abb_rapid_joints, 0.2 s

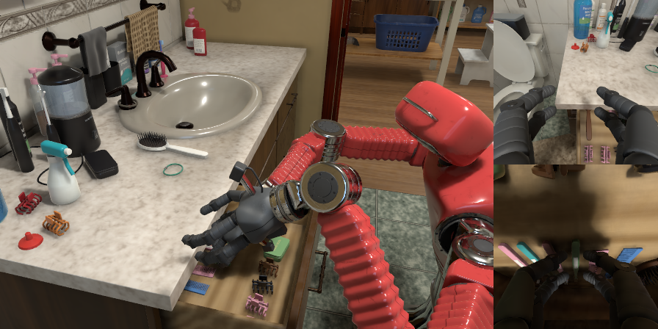R joints 126 -14 -92 66 65 -85 -6, 698 180 653, 54 -3 -84, 5 100 0, 23, tips 18 -20 147, 18 19 147, -18 19 147, -18 -19 147. L joints 118 74 -40 115 -106 88 -56, 629 420 937, 85 0 -53, 0 -100 0, 62, tips 18 39 147, 18 -39 147, -18 -39 147, -18 39 147. Torso joints 51. Camera 413 917 1392, 23 -82 -52, -96 -27 -1
T_ROB_R: MoveAbsJ [126.4,-13.7,-92.2,65.7,65.3,-85.2,-6.5], vmax, fine, tool0;
T_ROB_R: g_MoveTo 22.8;
T_ROB_R: Set_thumb [18.3,-19.6,146.9];
T_ROB_R: Set_index [18.4,19.2,146.7];
T_ROB_R: Set_middle [-18.4,19.4,146.8];
T_ROB_R: Set_ring [-18.4,-19.0,146.6];
T_ROB_L: MoveAbsJ [118.0,74.3,-40.3,114.5,-105.6,88.2,-56.1], vmax, fine, tool0;
T_ROB_L: g_MoveTo 62.0;
T_ROB_L: Set_thumb [18.4,39.0,146.7];
T_ROB_L: Set_index [18.4,-39.0,146.6];
T_ROB_L: Set_middle [-18.4,-39.0,146.6];
T_ROB_L: Set_ring [-18.4,38.9,146.6];
Set_torso [51.3];

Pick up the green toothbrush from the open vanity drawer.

T_ROB_R: MoveAbsJ [125.8,-13.6,-92.6,66.0,64.7,-84.9,-6.1], vmax, fine, tool0;
T_ROB_R: Set_thumb [18.3,-19.6,147.1];
T_ROB_R: Set_index [18.4,19.1,147.0];
T_ROB_R: Set_middle [-18.4,19.7,146.9];
T_ROB_R: Set_ring [-18.4,-19.3,146.7];
T_ROB_L: g_MoveTo 62.6;
T_ROB_L: Set_thumb [18.4,39.4,147.0];
T_ROB_L: Set_index [18.4,-39.3,146.7];
T_ROB_L: Set_middle [-18.4,-39.3,146.7];
T_ROB_L: Set_ring [-18.4,39.3,146.7];
